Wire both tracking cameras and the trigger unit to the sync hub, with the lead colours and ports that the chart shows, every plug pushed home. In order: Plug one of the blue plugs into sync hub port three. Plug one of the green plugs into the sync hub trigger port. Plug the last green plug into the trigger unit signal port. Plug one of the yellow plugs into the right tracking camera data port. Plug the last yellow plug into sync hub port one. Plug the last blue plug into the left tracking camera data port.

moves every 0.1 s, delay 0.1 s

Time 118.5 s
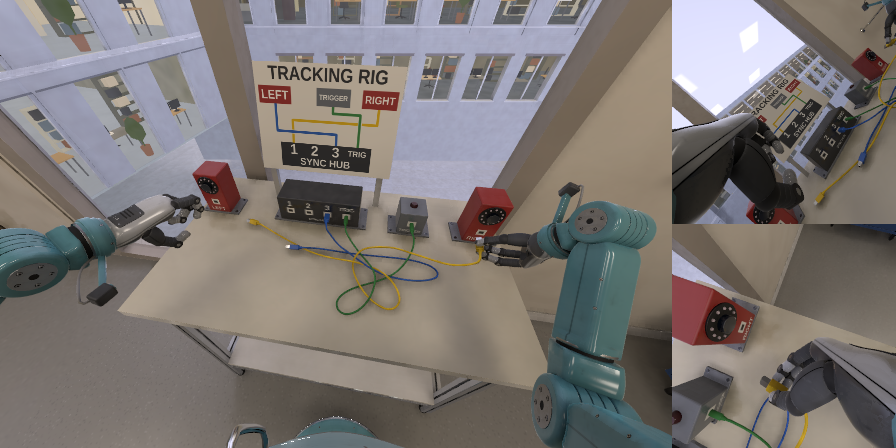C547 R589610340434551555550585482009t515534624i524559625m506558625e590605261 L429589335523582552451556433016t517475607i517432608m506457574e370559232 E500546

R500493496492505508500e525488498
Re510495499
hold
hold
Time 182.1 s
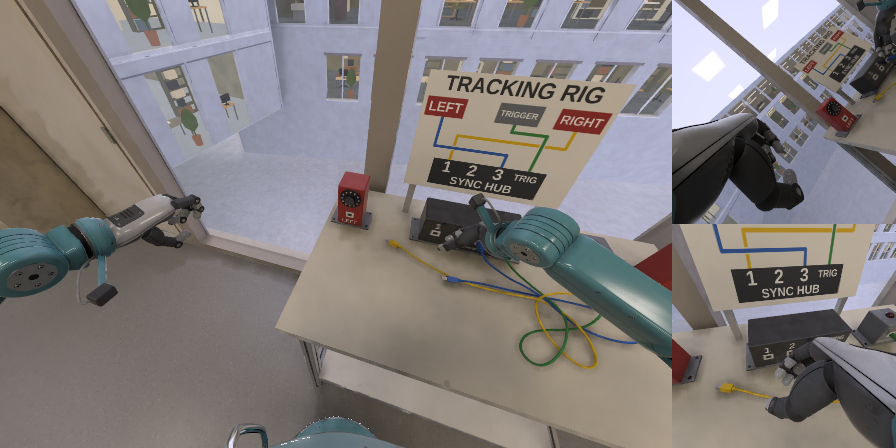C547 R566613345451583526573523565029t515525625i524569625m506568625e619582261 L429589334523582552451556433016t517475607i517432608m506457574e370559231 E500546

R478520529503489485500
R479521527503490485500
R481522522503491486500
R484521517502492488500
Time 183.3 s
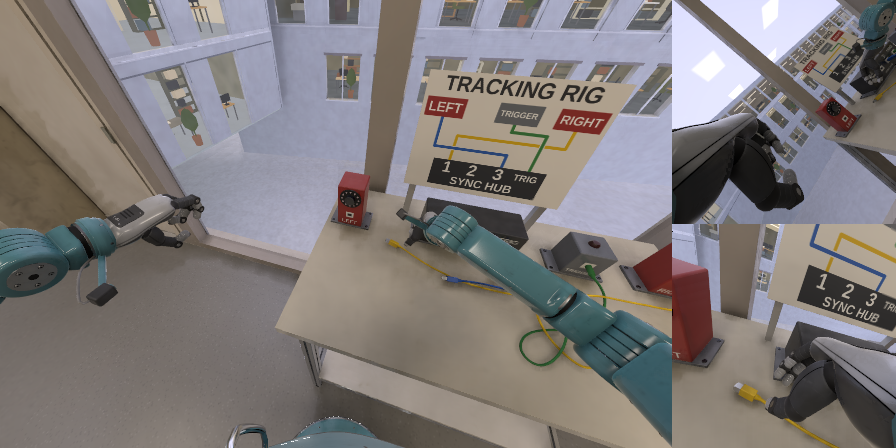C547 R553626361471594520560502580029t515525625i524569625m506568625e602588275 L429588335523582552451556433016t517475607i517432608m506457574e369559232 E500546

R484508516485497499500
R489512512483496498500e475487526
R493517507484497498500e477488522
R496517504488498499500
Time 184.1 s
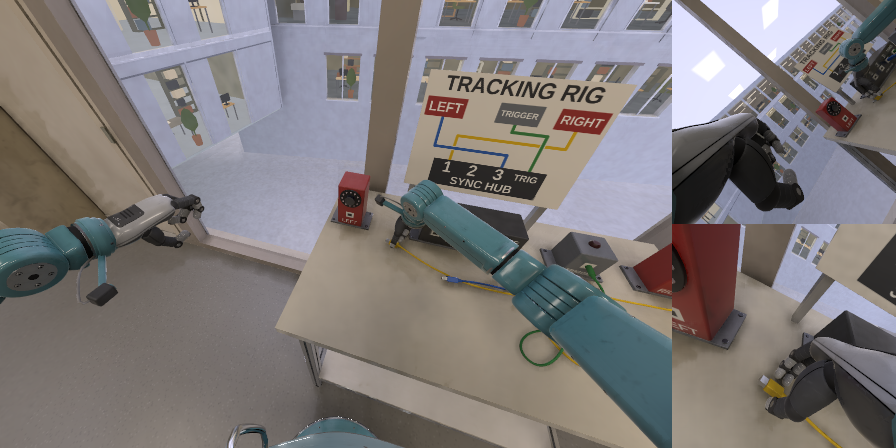C547 R546637366473595486556527579029t515525625i524569625m506568625e584583291 L429589334523582552451556433016t517475607i517432608m506457574e369559232 E500546

R500502500
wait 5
Rm500501500
R501501500
hold
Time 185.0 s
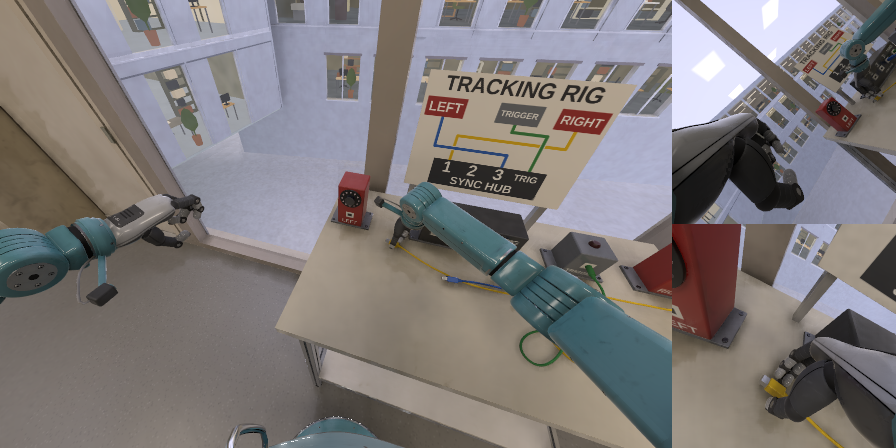C547 R546638366473595487556526579028t515525625i524569625m506568625e584583290 L429589334523582552451556433016t517475607i517432608m506457574e370559232 E500546

hold
R500500500
Rt500505500i500496500m500496500
hold
Rt500505500i500495500m500496500
Rt500505500i500495500m500496500
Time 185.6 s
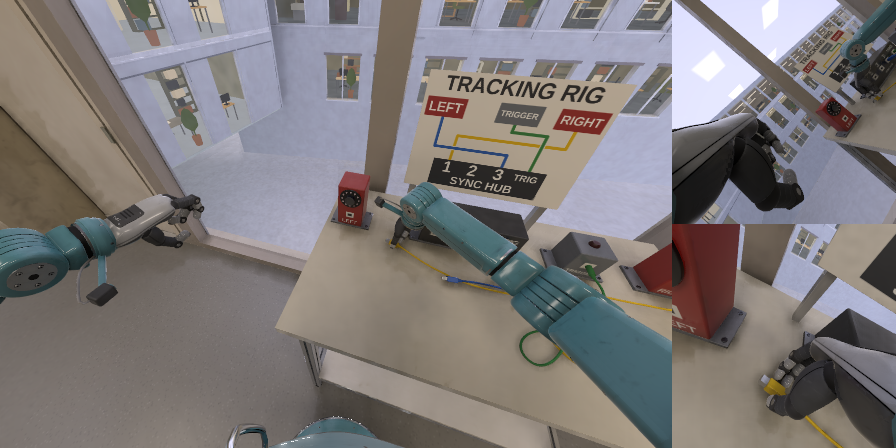C547 R546638366474595487556527579020t515530625i524565625m506564625e584583290 L429589334523582552451556433016t517475607i517432608m506457574e369559232 E500546

Rt500504500i500495500m500496500
Rt500505500i500495500m500496500
Rt500503500i500495500m500495500
Rt500503499i499499500m500499500
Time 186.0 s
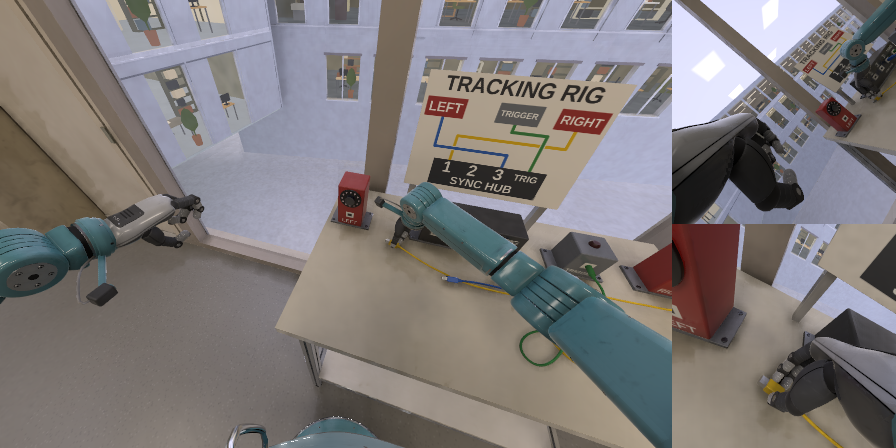C547 R546638366473595487556527579014t515532625i524561626m506561625e584583290 L429589334523582552451556433016t517475607i517432608m506457574e370559232 E500546

Rt501507498i499498499m500498499
Rt501512496i499497498m500497498
Ri499496498
Rt501511497i499494499m499495498
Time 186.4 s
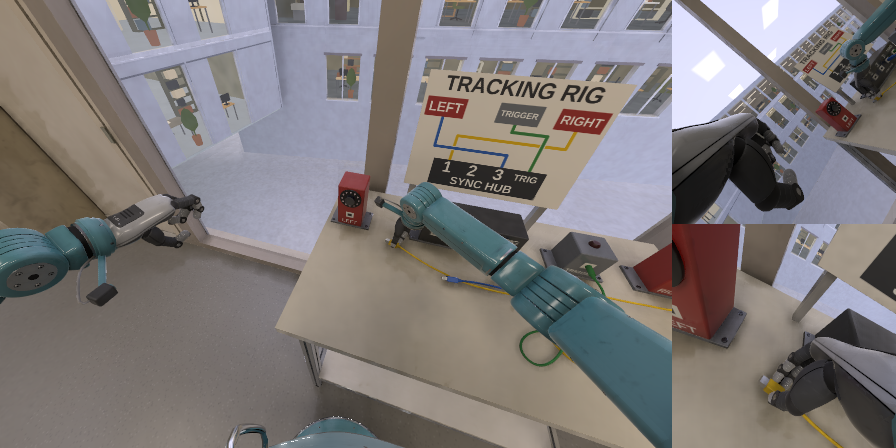C547 R546638366473595487556527579012t515534624i524561625m507561625e584583290 L429589334523582552451556433016t517475607i517432608m506457574e370559232 E500546

Ri499494499
hold
Ri499494498
R500501499504500498500t500510497m500495498
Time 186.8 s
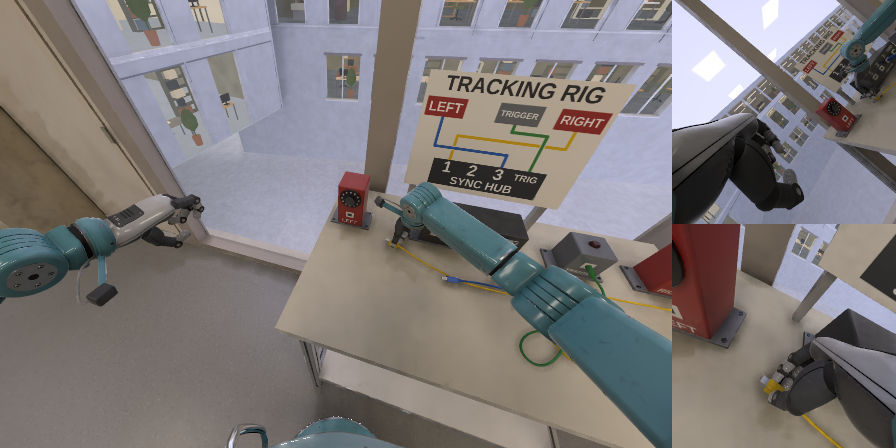C547 R546638366473595487556527579012t515534624i524560626m506561625e584583290 L429589334523582552451556433016t517475607i517432608m506457574e370559232 E500546

R499502497511501496500t500509497i499495498m500496498
R498503495515501494500t501508498
R498504494517501493500i499496499
R498504496514501495500t501508498m500497499
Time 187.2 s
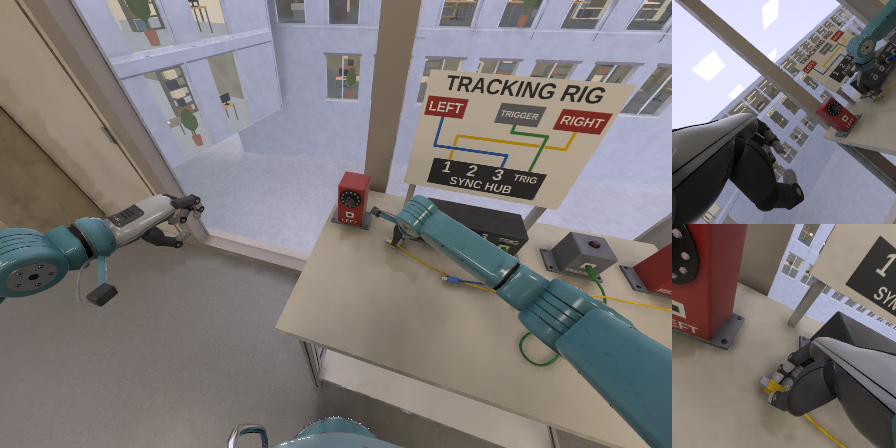C547 R546638366480598503558509581012t515533625i524560625m506560625e587586287 L429589335523582552451556433016t517475607i517432608m506457574e370559232 E500546

Ri500497499
R500503499
hold
hold
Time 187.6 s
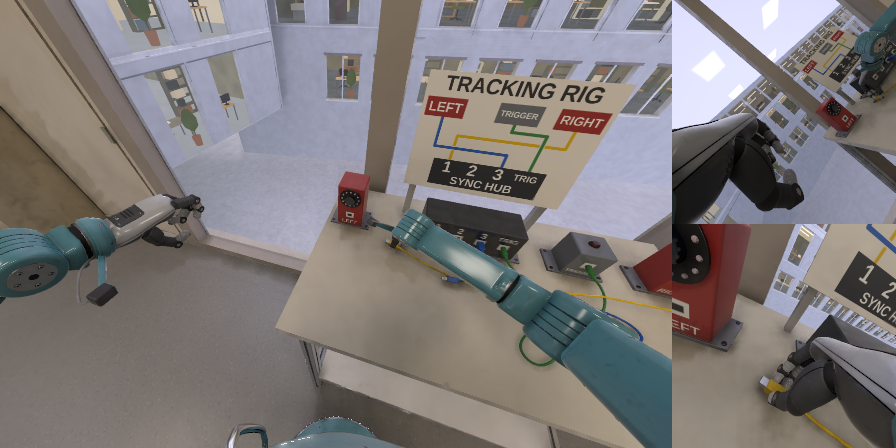C547 R546639365483598513558500581012t515533625i524560625m506560625e588589284 L429589335523582552451556433016t517475607i517432608m506457574e370559232 E500546

hold
R499502500t500506498i499497499m500498500
R499502501i499498500
R498503501t500505499m500499500
R498503501
R498502501t501504499
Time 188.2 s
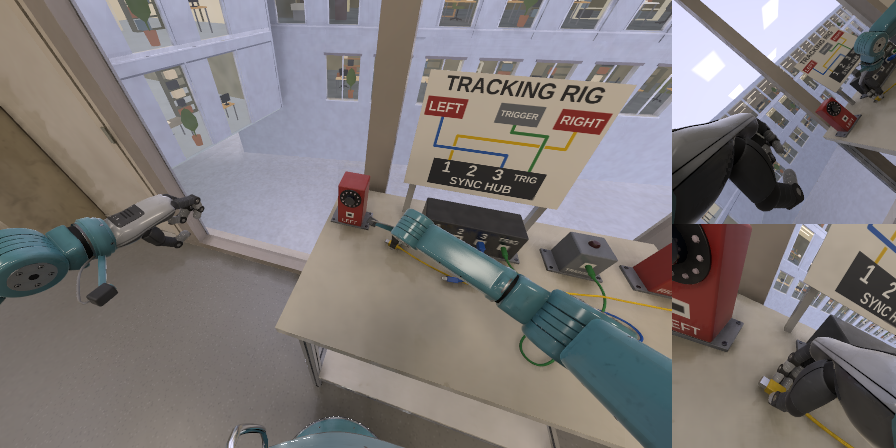C547 R545639366483598512558500581013t514533624i524560626m506561625e588589284 L429589335523582552451556433016t517475607i517432608m506457574e369559232 E500546

hold
Ri500498499
hold
R500503500501500501500
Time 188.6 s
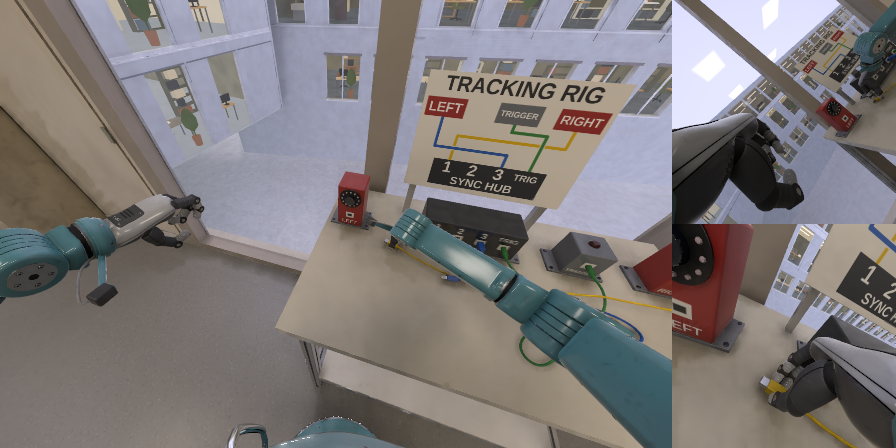C547 R545639366483598512558500581013t515533624i524560626m506561625e588589284 L429589335523582552451556433016t517475607i517432608m506457574e370559232 E500546

R501503500504500506500
R502503499508500511500
R502503498510500514500
R502503498509499513500
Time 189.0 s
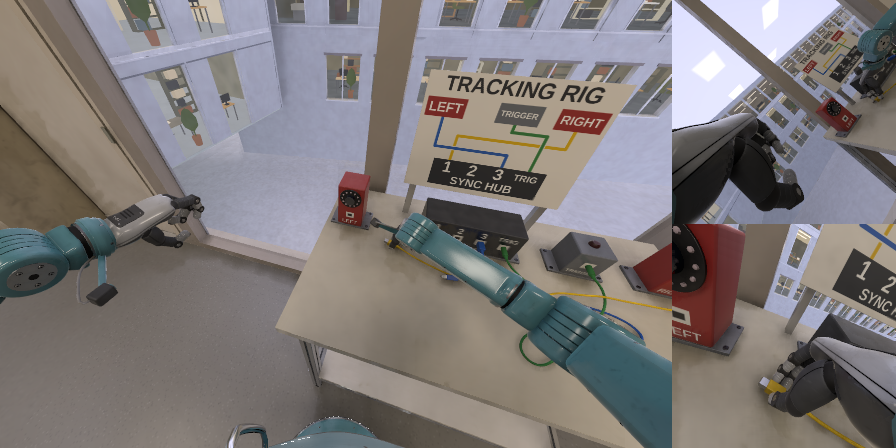C547 R545639366475595519558499581013t515533624i524560625m506560625e591591281 L429589335523582552451556433016t517475607i517432608m506457574e370559232 E500546

R501503498505499509500
R500503499502500504500e505500497
hold
hold
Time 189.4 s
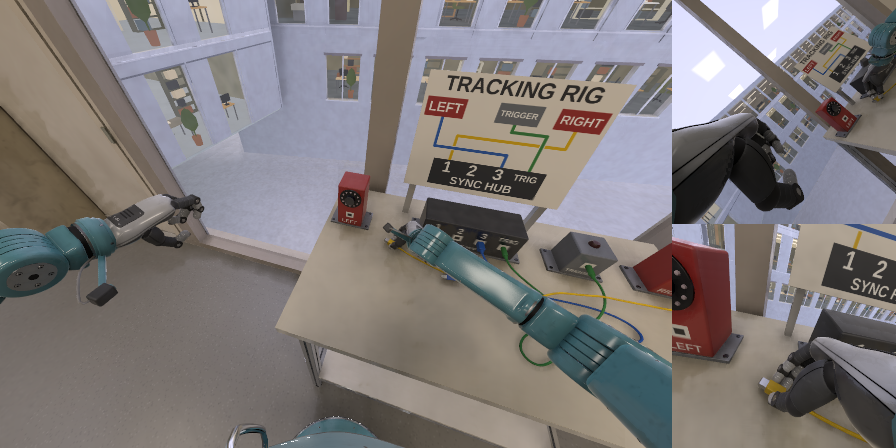C547 R545638366463589527558500582013t515533624i524560625m506560624e596592276 L429588335523582552451556433016t517475607i517432608m506457574e369559232 E500546

R500502499t501506499
R501500499500500500500t501511498i499495499m500497500
R501495498t502516495i499492497m500494498
R500490497t501514496
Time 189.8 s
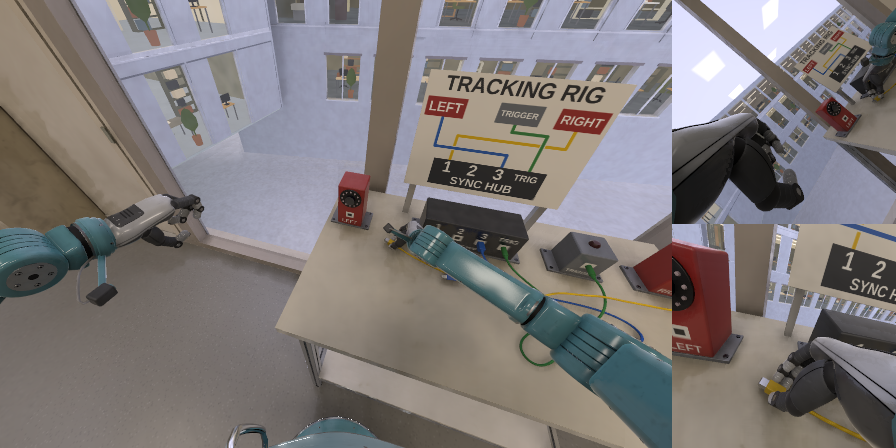C547 R546638365463589527558499582012t515534625i524561626m506561625e597592275 L429588334523582552451556433016t517475607i517432608m506457574e370559232 E500546

R500492498t501514495m499493497
hold
Rt502515495i498492498
Rm500493497
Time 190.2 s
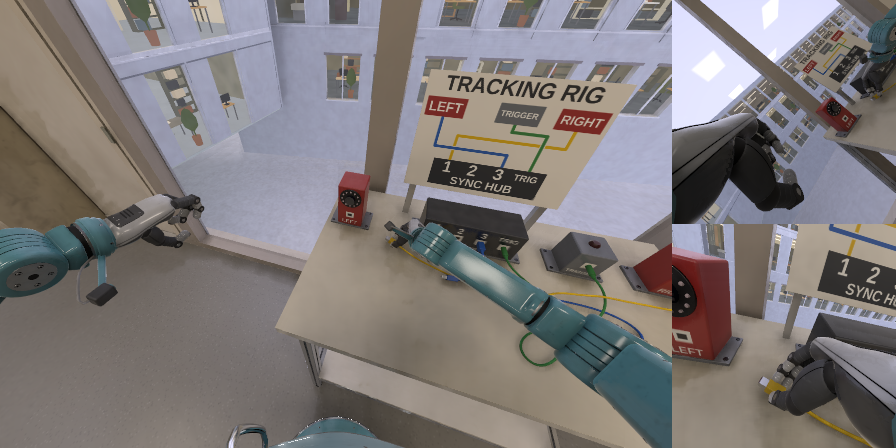C547 R546636365463589527558499582011t515534624i524560625m506560625e597592275 L429588334523582552451556433016t517475607i517432608m506457574e370559232 E500546

R500499500t502516495m500492497 L500499500
R499493500e487509490 L500494500e499490500
R499485501i499491497e473514480 L500486499e498478501
R499481499e466510478 L500480499e498471501
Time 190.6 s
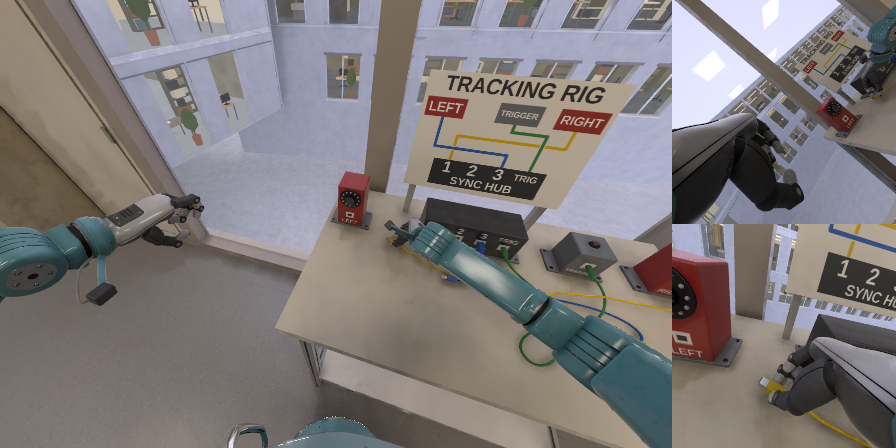C547 R545635365463589527558500582011t515534624i524560626m506560625e592596272 L429588335523582552451556433016t517475607i517432608m506457574e369556232 E500546

R500482499e464504480 L500482499e498471502
R501488500e464504483 L499487501e499476502
Re468508487 Le499486502
R500501500
